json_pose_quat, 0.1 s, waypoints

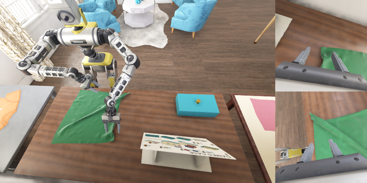R 329 110 910, 1 58 -82, 100 -2 0, 51. L 644 285 871, 61 2 -79, 4 -100 0, 71. Base. Camera 879 511 1674, -57 -9 -82, -7 100 -6
{"right": {"position": [0.329, 0.110, 0.910], "rotation": [0.213, -0.681, -0.667, -0.216], "gripper": 0.051}, "left": {"position": [0.644, 0.285, 0.871], "rotation": [0.007, -0.946, -0.016, -0.325], "gripper": 0.071}, "base": [0.000, 0.000, 0.000]}

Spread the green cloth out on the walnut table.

{"right": {"position": [0.308, 0.215, 0.885], "rotation": [0.264, -0.662, -0.649, -0.266]}, "left": {"position": [0.644, 0.285, 0.872], "rotation": [0.007, -0.946, -0.015, -0.325]}, "base": [0.000, 0.000, 0.001]}
